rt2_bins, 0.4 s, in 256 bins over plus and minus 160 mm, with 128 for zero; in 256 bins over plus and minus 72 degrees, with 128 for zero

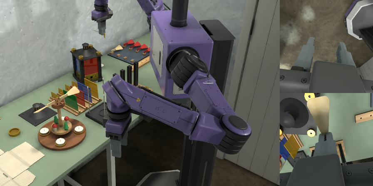R 329 -474 269, 0 -1 -100, -80 -61 0, 2. L 330 430 270, 0 0 -100, -43 -90 0, 46. Base. Camera 400 1203 986, -14 -82 -55, -99 15 2

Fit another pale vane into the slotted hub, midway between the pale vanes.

0 157 192 126 128 128 179 254 128 128 128 128 128 128 131 128 128 128
